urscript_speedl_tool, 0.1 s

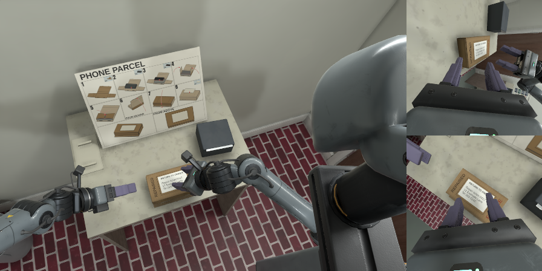R 1 906 298, -51 82 26, 45 0 89, 50. L -169 916 258, 74 55 38, 61 -79 -5, 50. Base. Camera 1826, 7 89 45, 100 -8 0

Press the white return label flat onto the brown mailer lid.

speedl(in_tool([-0.027, 0.024, -0.084, 0.00, 0.00, 0.00]), a=5) # right
rq_move(119) # right
speedl(in_tool([0.010, 0.007, -0.017, 0.26, 0.22, 0.15]), a=5) # left
rq_move(118) # left
set_base([0.000, 0.000, 0.00])
